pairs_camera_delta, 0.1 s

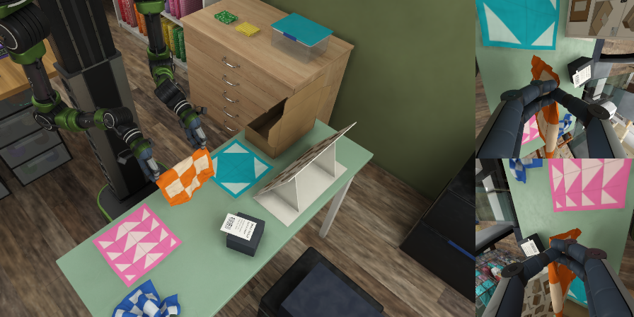R -282 65 1189, 34 84 43, -61 -16 78, 0, tips 0 0 140, 12 2 143, -12 5 145. L -134 -44 1282, 34 84 43, 62 15 -77, 0, tips 0 3 141, 12 -5 144, -12 -6 144. Base. Camera 1204, 2 -64 -77

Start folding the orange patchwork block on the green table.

R: position x=-22 y=-14 z=+18 rotation rx=+1.6 ry=-1.1 rz=+1.0 thumb thumb_x=+0 thumb_y=+18 thumb_z=-11 index index_x=+0 index_y=-14 index_z=-8 middle middle_x=+0 middle_y=-18 middle_z=-10 | L: position x=-22 y=-14 z=+18 rotation rx=+1.6 ry=-1.1 rz=+1.0 thumb thumb_x=+0 thumb_y=-19 thumb_z=-12 index index_x=+0 index_y=+17 index_z=-9 middle middle_x=+0 middle_y=+17 middle_z=-9 | base forward=+0 left=+0 turn_left=+0.0
